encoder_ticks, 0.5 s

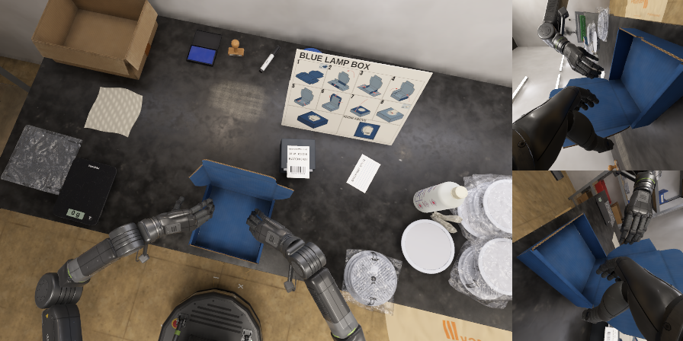R joints 84 42 -65 88 93 -61 -56, 606 -131 127, 44 3 -90, 2 100 5, 78, tips 15 1 125, 21 93 125, 4 93 125, -12 94 122, -27 93 108. L joints 69 39 -47 102 69 -54 -57, 615 98 172, 77 -8 -63, 3 100 -9, 78, tips 15 -1 125, 21 -93 125, 4 -94 126, -12 -93 122, -27 -95 107. Torso joints 205. Base. Camera 543 -104 1113, 22 5 -97, 22 -98 0
3006,2521,1308,3050,3105,1359,1410,78,15,1,125,21,93,125,4,93,125,-12,94,122,-27,93,108,2835,2487,1519,3210,2828,1435,1402,78,15,-1,125,21,-93,125,4,-94,126,-12,-93,122,-27,-95,107,205,0,0,2048

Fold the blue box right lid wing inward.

2935,2594,1386,3095,3152,1513,1163,78,15,1,125,21,93,125,4,93,125,-12,94,122,-28,95,107,2915,2422,1478,3088,2919,1252,1483,78,15,-1,125,21,-94,125,4,-94,126,-12,-93,122,-27,-94,107,205,0,0,2048
